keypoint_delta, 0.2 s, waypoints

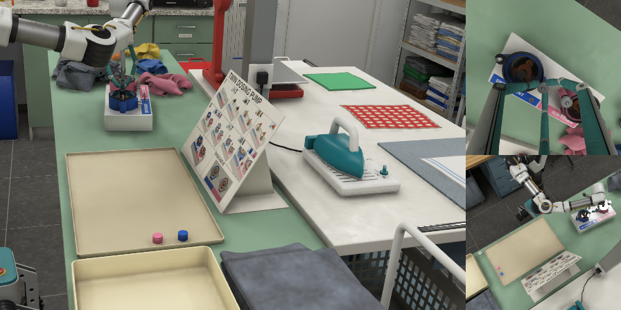R -348 627 1982, 0 100 0, -24 0 97, 19, tips 0 -16 198, 14 3 199, -13 12 199. Base. Camera 752, 3 40 92, 100 -7 0

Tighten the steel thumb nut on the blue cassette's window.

R501500500500500507500500494t500499500i500499500m500501500 B500500500
